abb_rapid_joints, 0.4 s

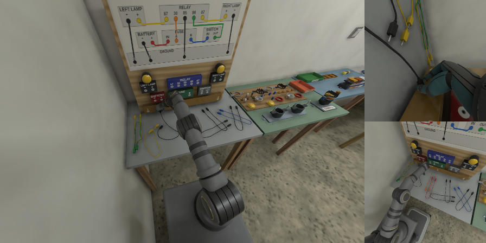R joints -10 68 -20 45 71 55 -132, 701 123 45, 53 0 -85, -1 100 0, 0, tips 14 31 104, 13 49 105, 6 38 53. Torso joints 518. Base. Head -15 48. Camera 15 139 668, 65 -17 -74, -26 -97 0
MoveAbsJ [-9.7,67.8,-19.8,44.9,71.0,54.9,-131.9], vmax, fine, tool0;
g_MoveTo 0.0;
Set_thumb [13.7,31.1,104.0];
Set_index [13.3,49.0,105.4];
Set_middle [5.6,37.9,53.5];
Set_torso [518.0];
Set_base [0.0,0.0,0.0];
Set_head [-14.9,48.1];

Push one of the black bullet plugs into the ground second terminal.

MoveAbsJ [-7.4,73.8,-20.8,33.8,69.6,57.4,-127.1], vmax, fine, tool0;
g_MoveTo 0.4;
Set_thumb [16.0,58.0,90.3];
Set_index [19.1,21.3,90.5];
Set_base [0.1,0.0,0.0];
Set_head [-14.8,48.0];
